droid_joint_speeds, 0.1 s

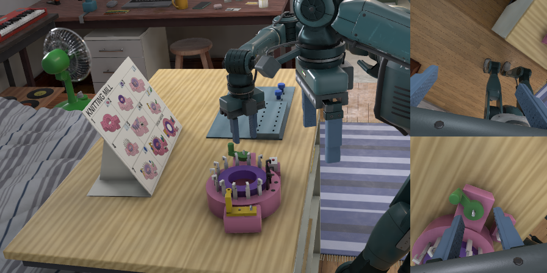R joints 85 55 -84 111 -92 92 125, 427 -230 109, 0 0 -100, -93 -38 0, 42. L joints 152 56 -121 94 -57 110 -145, 387 331 387, 0 0 -100, 0 -100 0, 110. Torso joints 387. Base. Camera 608 1077 800, -5 -89 -46, -99 11 -10

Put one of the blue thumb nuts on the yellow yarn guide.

[-0.01, 0.67, 0.08, 0.28, 0.08, 0.09, -1.29, 0.61, 0.00, 0.01, 0.00, 0.00, -0.01, 0.00, -0.01, 0.00, 0.000, 0.000, 0.000, 0.00]
